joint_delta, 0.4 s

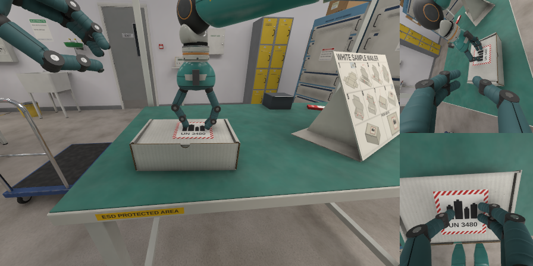R joints 101 23 -79 58 -90 84 -35, 565 8 93, 1 0 -100, 1 -100 0, 41, tips 0 -30 146, 12 29 147, -12 28 147. L joints 120 98 -113 136 55 -17 80, 469 172 251, 61 -58 -54, -70 -8 -71, 22, tips 0 20 146, 12 -19 147, -12 -19 147. Torso joints 460. Base. Head 0 26. Camera 198 0 238, 90 0 -43, 0 -100 0

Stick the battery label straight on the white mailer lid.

R494509501521502497508501t500500500i500503501m500500500 L501499501500500498501501t500500500i500500500m500500500 B500500500
